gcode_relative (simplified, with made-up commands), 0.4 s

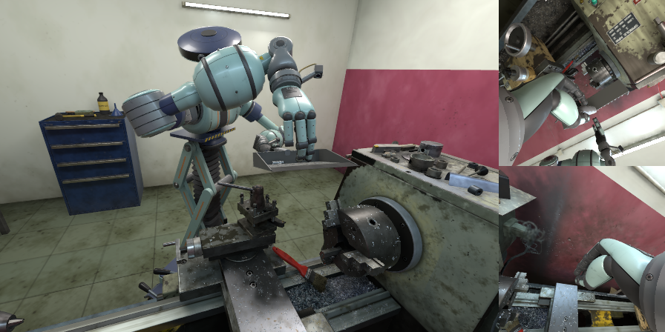R 598 -458 428, 18 -4 -98, 45 -89 12, 0, tips 15 38 124, 24 51 125, 6 51 125, -10 40 66. L 420 -73 292, 51 -62 60, -38 46 80, 19, tips 15 -30 124, 23 -64 125, 5 -65 125, -10 -43 55. Camera 687 -883 578, -40 83 -39, 90 44 3

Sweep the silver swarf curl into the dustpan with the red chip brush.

T1 G91 G1 X-1.3 Y1.0 Z-0.3 A-0.1 B0.2 C-0.1 S0.5
T1 M100 (thumb) 0.9 13.1 -4.9
T1 M100 (index) -1.8 -6.3 -1.8
T1 M100 (middle) -0.4 -6.1 -2.3
T1 M100 (ring) 0.0 0.0 -3.1
T2 G91 G1 X2.2 Y-1.3 Z1.8 A0.9 B0.8 C-0.1 S4.1
